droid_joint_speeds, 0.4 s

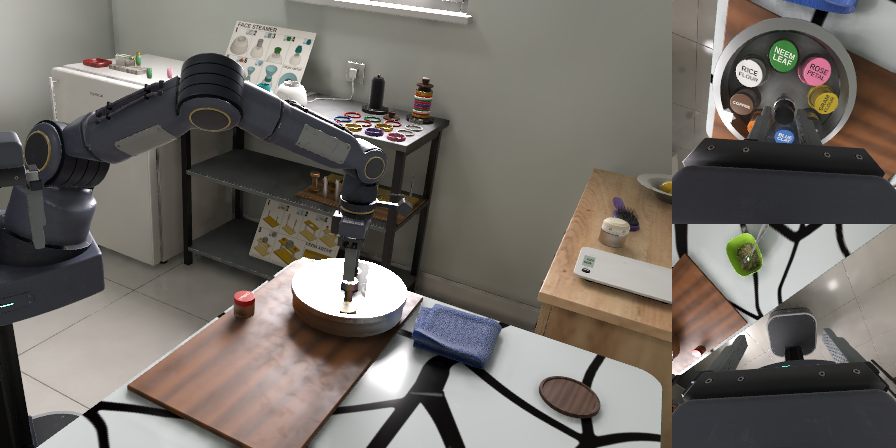R joints -27 39 21 74 -27 86 52, 444 44 328, 0 0 -100, 0 -100 0, 110. L joints 23 52 -70 74 48 65 138, 318 653 96, 0 0 -100, 72 -69 0, 36. Torso joints 494. Base. Camera 1133 45 655, -75 52 -42, 53 84 9

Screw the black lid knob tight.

[0.00, 0.00, 0.00, 0.00, 0.00, 0.00, 0.00, 0.00, 0.01, 0.00, 0.00, -0.01, 0.00, 0.00, 0.01, 0.83, 0.000, 0.000, 0.000, 0.000]
